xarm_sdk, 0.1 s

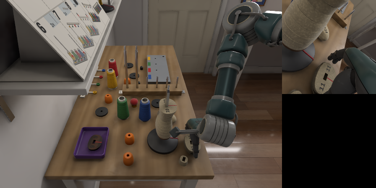R 357 -290 31, -5 -2 -100, 16 -99 1, 93, tips 15 -7 124, 24 101 125, 6 101 125, -9 40 66, -21 39 59. Base. Camera 475 139 591, 13 -76 -63, -99 -16 -1
arm.set_servo_cartesian([357.5, -289.9, 30.8, 179.4, 3.2, 9.4])
arm.set_gripper_position(825)
arm.move_thumb(14.9, -7.3, 124.4)
arm.move_index(24.2, 101.1, 125.4)
arm.move_middle(6.2, 100.8, 125.3)
arm.move_ring(-9.5, 40.1, 66.0)
arm.move_little(-21.0, 39.2, 59.5)
base.move(0.0, 0.0, 0.0)

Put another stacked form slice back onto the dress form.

arm.set_servo_cartesian([356.8, -289.6, 26.7, 179.4, 3.2, 9.8])
arm.set_gripper_position(826)
arm.move_thumb(15.0, -7.5, 124.3)
arm.move_index(24.1, 101.1, 125.4)
arm.move_middle(6.2, 101.0, 125.3)
arm.move_ring(-9.5, 40.2, 66.1)
arm.move_little(-20.8, 39.1, 59.3)
base.move(-0.1, -0.1, 0.0)
